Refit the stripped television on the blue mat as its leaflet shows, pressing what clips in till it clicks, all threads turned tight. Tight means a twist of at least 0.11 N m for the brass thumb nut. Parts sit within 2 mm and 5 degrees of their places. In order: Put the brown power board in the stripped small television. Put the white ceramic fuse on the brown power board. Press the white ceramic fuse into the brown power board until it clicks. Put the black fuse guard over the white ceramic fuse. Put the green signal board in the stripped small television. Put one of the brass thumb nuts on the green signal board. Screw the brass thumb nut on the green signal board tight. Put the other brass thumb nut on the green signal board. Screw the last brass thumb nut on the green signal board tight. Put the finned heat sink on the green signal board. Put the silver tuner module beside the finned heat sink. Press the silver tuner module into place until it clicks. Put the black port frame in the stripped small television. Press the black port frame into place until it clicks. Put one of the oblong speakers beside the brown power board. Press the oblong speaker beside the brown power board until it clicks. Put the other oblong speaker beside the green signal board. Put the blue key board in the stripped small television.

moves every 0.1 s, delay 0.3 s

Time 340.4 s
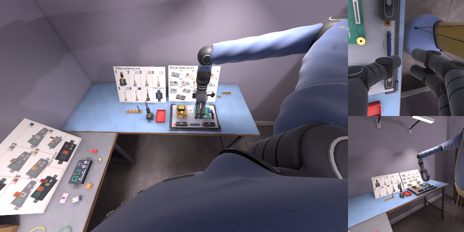C554 R541656366498593464498464407015t500481677i515518678m485518678e639543366 E478554

hold
R499509499t500496500i500504500m500504500e498498502
R499520499i500505500m500505500e492496505
R499531500t500496500i500504500e491504507
R499540501
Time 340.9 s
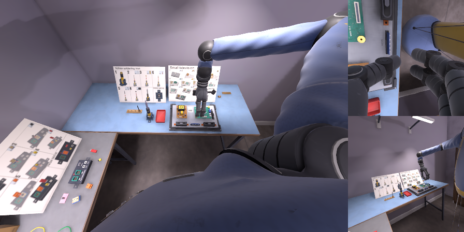C554 R541653366499593464498464407015t500480677i515518678m485518678e640541365 E478554

R500544501501500500500
R499543501
R499535499
R500527498
R500519499
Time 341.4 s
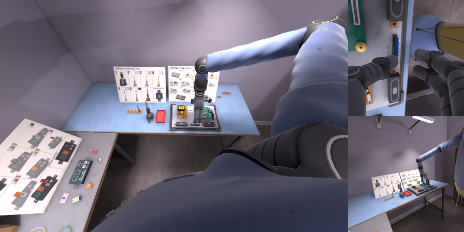C554 R541675367500593463498463407024t500476677i515522678m485523679e634546370 E478554

R500513499
R500508498
hold
Rt500492504
Rt500491504
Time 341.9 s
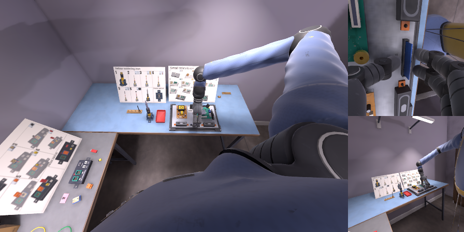C554 R540686368499593464498464407019t500481674i515522678m485523679e631553372 E478554

Rt500489505
R499503496501500500500t500488505
R499500496507500499500t500487506
R500498496512500499500t500486506
R500498496515500499500t500485505
R500498496516500500500t500486504
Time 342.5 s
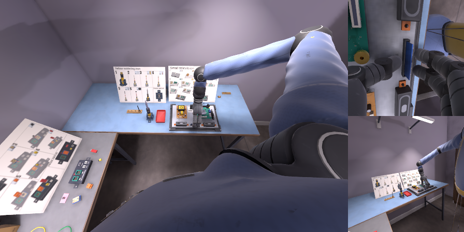C554 R540686368499595468498468405019t500482674i515522678m485523679e632553372 E478554

R499498496516500500500t500489502
R500498496514500499500
R499498496508500499500t500503499
Rt500508498
Rt500509498
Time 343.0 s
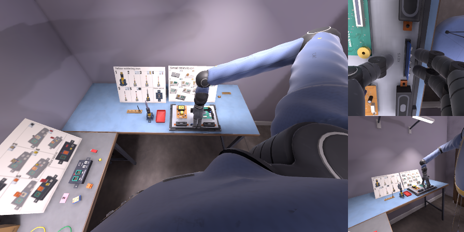C554 R540685367500600496498496400034t500466680i515523678m485523679e636553369 E478554

R500498499t500506498
hold
hold
R499499500
R499499502
